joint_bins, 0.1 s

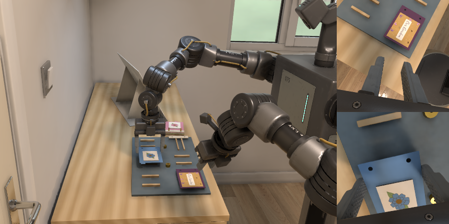R joints 102 10 -116 73 -71 18 65, 611 -141 863, 0 0 -100, -100 3 0, 84. L joints 87 51 -70 122 -71 10 -89, 483 179 976, 14 -55 -82, -97 -26 1, 28. Torso joints 657. Base. Camera 747 1015 1483, -16 -91 -37, -99 16 4

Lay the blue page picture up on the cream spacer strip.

131 136 128 139 129 126 119 184 128 128 128 128 128 128 128 64 128 128 128 128
